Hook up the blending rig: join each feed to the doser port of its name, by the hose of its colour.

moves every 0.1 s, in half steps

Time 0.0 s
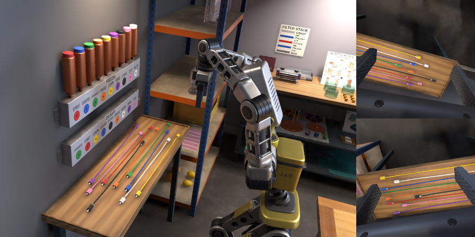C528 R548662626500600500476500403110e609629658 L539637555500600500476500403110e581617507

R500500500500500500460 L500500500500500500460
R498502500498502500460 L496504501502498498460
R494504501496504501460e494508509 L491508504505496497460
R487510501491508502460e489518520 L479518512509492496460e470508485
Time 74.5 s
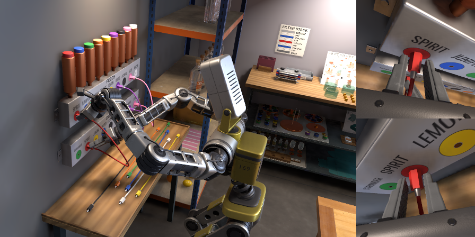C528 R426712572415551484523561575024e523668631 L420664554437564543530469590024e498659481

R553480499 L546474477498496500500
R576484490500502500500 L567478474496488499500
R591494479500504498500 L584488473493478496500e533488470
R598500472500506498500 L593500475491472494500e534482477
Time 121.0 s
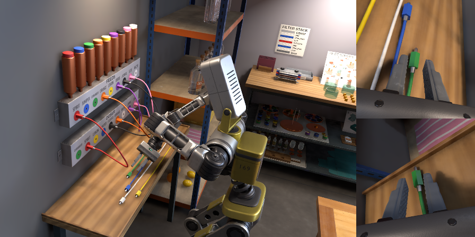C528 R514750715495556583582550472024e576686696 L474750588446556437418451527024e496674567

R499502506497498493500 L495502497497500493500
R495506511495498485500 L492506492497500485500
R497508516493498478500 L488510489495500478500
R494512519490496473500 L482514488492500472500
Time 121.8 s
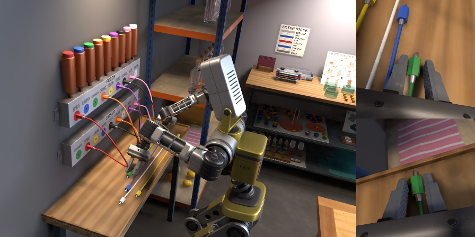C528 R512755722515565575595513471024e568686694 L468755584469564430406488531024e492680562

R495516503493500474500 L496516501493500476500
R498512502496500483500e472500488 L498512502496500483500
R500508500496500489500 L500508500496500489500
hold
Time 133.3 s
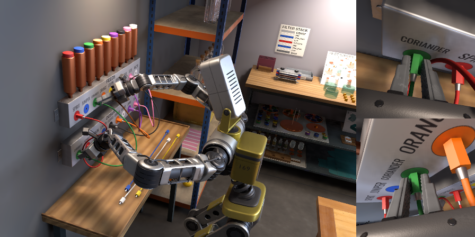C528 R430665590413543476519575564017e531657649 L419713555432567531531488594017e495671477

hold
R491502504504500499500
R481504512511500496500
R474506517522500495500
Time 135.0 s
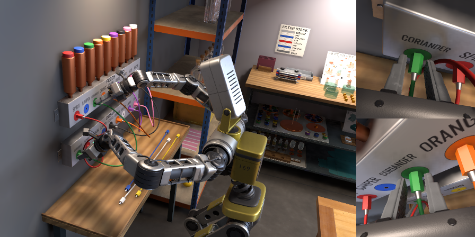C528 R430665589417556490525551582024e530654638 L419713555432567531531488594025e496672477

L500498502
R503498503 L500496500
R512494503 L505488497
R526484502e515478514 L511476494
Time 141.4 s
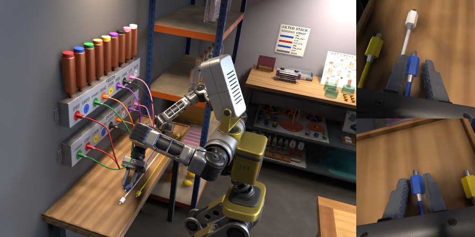C528 R511755698521565573596500472024e554684687 L468755560477565428404499529024e484674543

R500508500 L489508504500500498500
R500510500e497498497 L496512501e502504511
L498510500e502500509
R500502500 Le501500504
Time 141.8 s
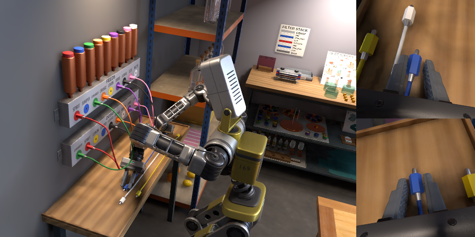C528 R511757698522565573596500472024e553684687 L467757560478565428404500529024e484675544

hold
R500500500500500500476 L500500500500500500476
hold
R500500500
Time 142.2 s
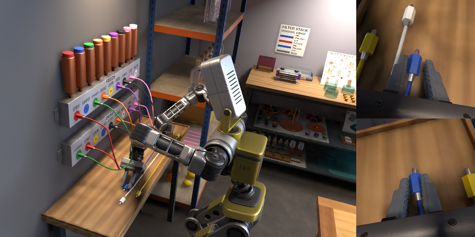C528 R511757698522565573596500472017e553684687 L467757560478565428404500529024e484675544

hold
hold
hold
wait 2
R500498498501500504500 L502498500501500504500
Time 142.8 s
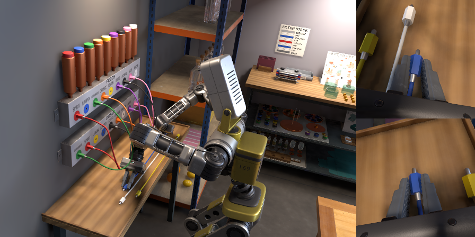C528 R511757698522565573596500472017e553684687 L467757560478565428404500529017e484675544

R500496498502500509500 L502494500502500509500
R502490498504500517500 L502490500504500517500
R504486499505500524500 L504486499507500524500
R505482497508500530500 L506482499510500531500
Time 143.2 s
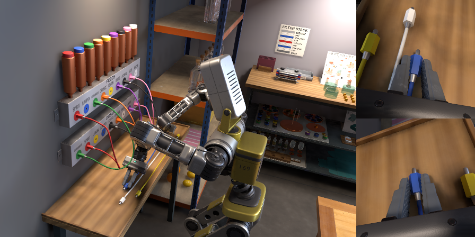C528 R512755698512565575595515472017e557683689 L467755560468564431406485529017e484672544

R505480497511500533500 L506480499511500535500
R507480497511500535500 L509480498511500535500
R511480496511500535500 L511478496510500537500
R518482494509502533500 L521476490508502537500
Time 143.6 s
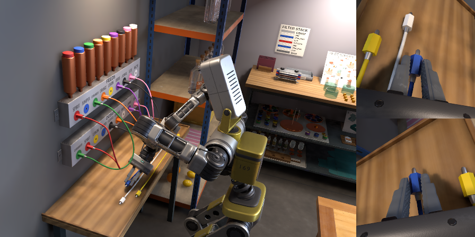C528 R513750697496559580587541474017e563682692 L470750559451559436414457527017e486667545

R527484490508502528500 L532476485504506536500
R543488481506502520500e526498510 L553468475499510531500e521474527
R559492472500504508500e523498509 L573458467495512523500e526470530
R568494462494506490500e515494505 L578444464492512510500
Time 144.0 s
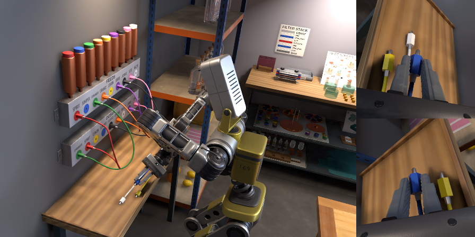C528 R524748692491557582581551473017e569682694 L482742554434547441427441535017e490661549

R568492453489506477500e508498502 L570430468491508496500
R558488443486504468500e491494496 L555416475491504484500e534416467
R545486434485502464500e470488487 L543408481493500474500e538406439
R530480421485496464500e441466471 L531402488499500469500e542406411
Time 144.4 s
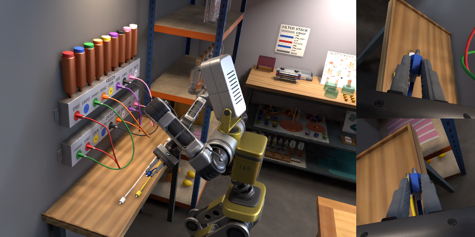C528 R535745679506565576590529468017e568681694 L493724549439552440421453540017e497646543

R514474409487490464500e420442452 L520402492501502466500e544418391
R501466402488484469500e414426434 L513408495505506466500e537442387
R490462397487480477500e422416419 L511418498509512469500
R478462397487474485500e436416416 L506430499508516473500
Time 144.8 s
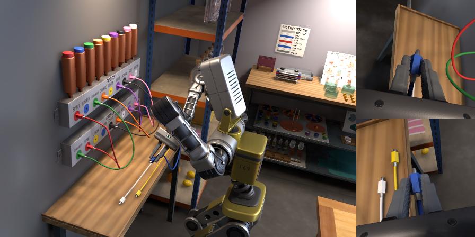C528 R535738658510570571597508479017e551666681 L496705548449568447415471544017e505633519

R471462399486470489500e452436422 L502440498507518477500
R468464405485466495500e468444430 L500450500506518481500
R465466408486464499500e479448436 L498456502506518483500
R464468414487464501500e485462448 L496462501505518485500
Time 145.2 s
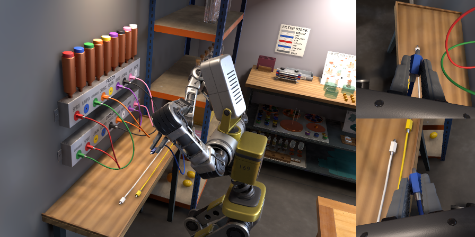C528 R528730638494576565600505504017e543653665 L496694548453577457418481554017e507634504

R462470420487464501500e488476461 L496466501503520486500
R463472424487462503500e491484465 L496468501503520488500
R463474424489462506500 L494470501501520488500
R463476426491462504500 L489472502500522490500
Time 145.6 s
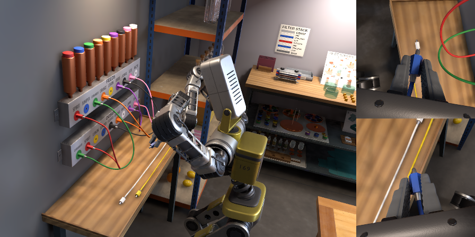C528 R520724621475580554595508531017e540649657 L495687548455582465426487566017e507636497

R463478428491462504500 L489474502498524491500
R463478428493462505500 L487474501495524493500
R463478428495462505500 L485474503495526495500
R460480430497462505500 L483474504495528495500e510500484
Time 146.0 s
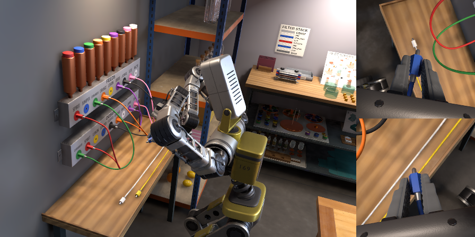C528 R512719606459581541582513556017e538648651 L492682548453584472440493579017e507638493

R462482432497462505500 L481474504495530497500e518494483
R461482434498464508500 L478472505494534501500e512498484
R461484436502464509500 L474472509491536504500e503504486
R461488446504466509500 L471474510490536506500
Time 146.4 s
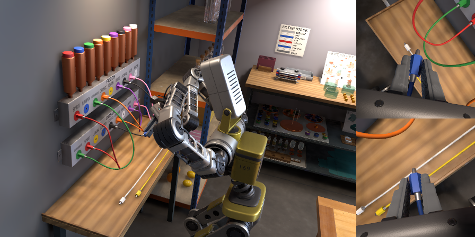C528 R503716592445579529563516576017e536647644 L487676550447582480462498592017e509638490

R461488455504470509500e489510483 L471476510492538507500
R459490464506474510500 L471478512494538509500
R459492474508476510500 L468480514495536511500
R456494486508480510500 L466480515497536514500
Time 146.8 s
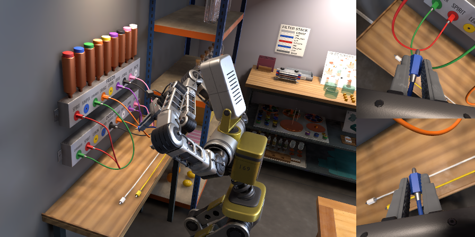C528 R494714585435573521546516587017e534649641 L480671552437577492488500599017e508641487

R452496494506482510500 L464482517497536514500
R445496500506484510500 L459484518499536514500
R437496509508486510500 L451484520502536517500e495526474
R422498520508488510500 L435484525505534515500e488532479
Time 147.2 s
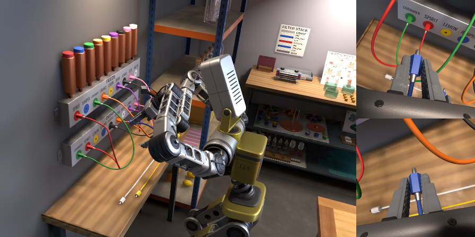C528 R481713585428567517535513593017e533650642 L470667557429570511515500599017e506647482

R410500527507490508500 L422488530503530513500e477536491
R404500538503494505500 L409492533504522511500e474528505
R404498546501496504500 L405494532502516509500e476516515
R407498551 L403496532501508504500
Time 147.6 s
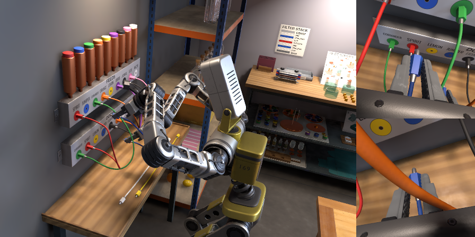C528 R461713594425564516530512595017e532655647 L451666563427565523530500595017e501652482

R410500554 L405498532
R422498546 L416500529
R437498535 L434500522
R456498521e495506495 L456500515
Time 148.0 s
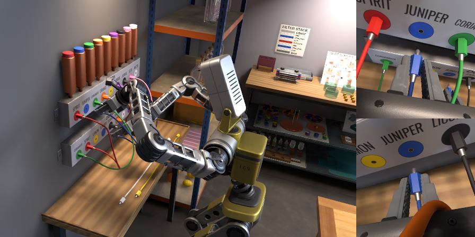C528 R445713604425564516530512594017e530660650 L434666569427564523530500595017e496653490

R473500510e497502493 L472500508
R489498504 L487498503
hold
L502500502
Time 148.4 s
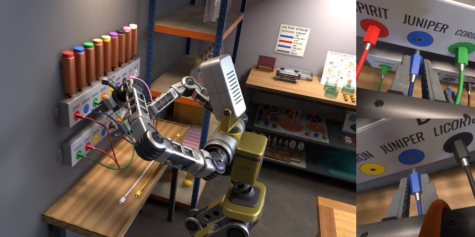C528 R442713604425564516530513594017e530661649 L431665570427564523530500595017e495653493

hold
hold
hold
R494500501 L496500501
R487500503 L489500504500500498500
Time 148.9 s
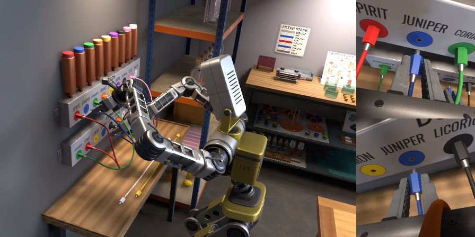C528 R442713605425564516530512594017e530661649 L431665570427564523530500595017e495653493

R483500504500498498500 L480500506
R480500506 L478500507498498498500e496492518
R480500506500498500500 L478500505
R480500506 L483498504
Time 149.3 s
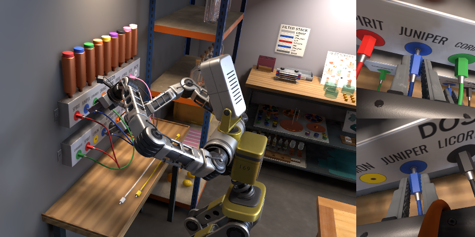C528 R437713606425564515529512595017e529662648 L426666571428566522529500596017e493652496

R485500505 L485500505
R487500505 L485500505
R487500505
hold
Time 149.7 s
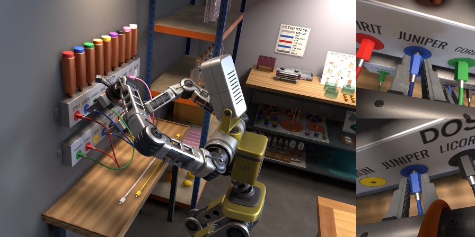C528 R436713606425565515529512595017e528663647 L425665572428566522529500596017e493652498

L491500502
hold
L489500502502500500500
L481502504506500499500
L472504506513500499500
L468506507523500497500
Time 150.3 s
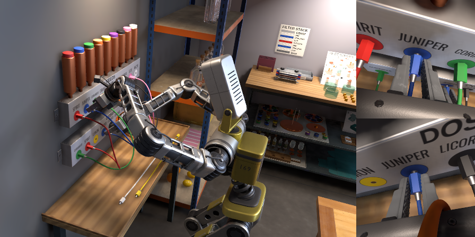C528 R436713606425565515529512595017e528663647 L425665572430567525530496595017e492653498

L466506507529498496500
L471506504532498495500
R489500504502500500500 L472506504532498495500
R480502508511500498500 L479506504523498497500
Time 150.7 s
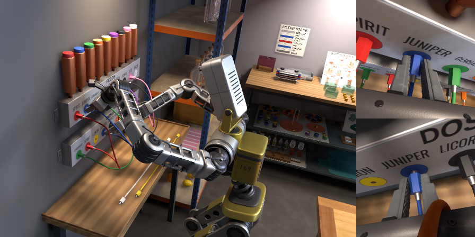C528 R436713606425565515529512595017e528663647 L424666572435565539529474592017e492658493

R473502512517500496500 L487504501512498501500
R470502516506500501500 L491504502
R467502517486500509500 L493504503503498503500
R474502517473502512500
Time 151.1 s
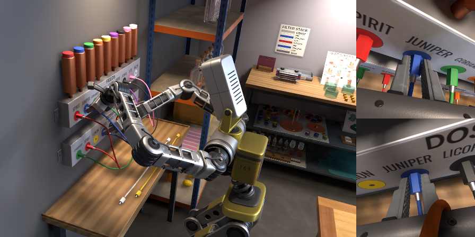C528 R435713607426566516529510595017e527664646 L424666572435563542529470591017e492659492

R476502517471502512500 L493504503502498500500
R483500513494502507500 L496502501
R490500506518502500500 L498500500
R498500502521502498500 L500500498
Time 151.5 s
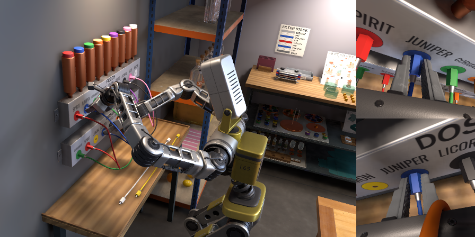C528 R435713607425565512529516594017e528665648 L424666572434563542528469591017e492659491

R502498500 L504498499
R502498498
hold
hold
